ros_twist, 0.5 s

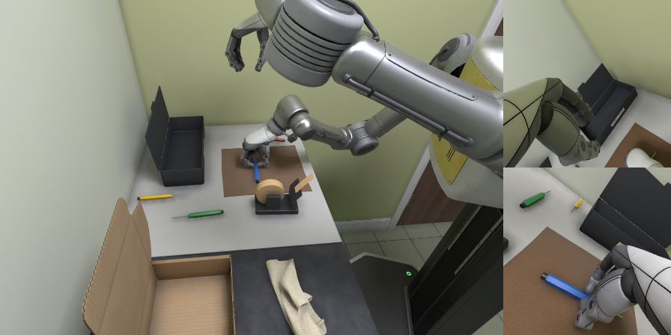R 609 -81 814, -1 0 -100, 96 29 0, 2, tips 18 38 122, 19 63 124, 7 49 68, -11 46 61. L 634 -83 1160, 0 0 -100, -100 0 0, 32, tips 15 -27 134, 25 -75 135, 6 -75 135, -11 -75 131. Base. Camera 420 674 1464, 20 -74 -65, -96 -27 1

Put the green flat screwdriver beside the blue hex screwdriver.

right_twist: {linear: {x: 0.002, y: -0.001, z: 0.037}, angular: {x: 0.00, y: -0.02, z: 0.00}}
right_gripper: {position: 0.013}
right_thumb: {thumb_x: -0.003, thumb_y: -0.016, thumb_z: 0.000}
right_index: {index_x: -0.002, index_y: 0.017, index_z: 0.000}
right_middle: {middle_x: 0.000, middle_y: 0.000, middle_z: 0.012}
right_ring: {ring_x: 0.000, ring_y: -0.001, ring_z: 0.013}
left_twist: {linear: {x: 0.000, y: 0.000, z: 0.000}, angular: {x: 0.00, y: 0.00, z: 0.00}}
left_gripper: {position: 0.032}
left_thumb: {thumb_x: 0.000, thumb_y: 0.000, thumb_z: 0.000}
left_index: {index_x: 0.000, index_y: 0.000, index_z: 0.000}
left_middle: {middle_x: 0.000, middle_y: 0.000, middle_z: 0.000}
left_ring: {ring_x: 0.000, ring_y: 0.000, ring_z: 0.000}
cmd_vel: {linear: {x: 0.000, y: 0.000}, angular: {z: 0.000}}
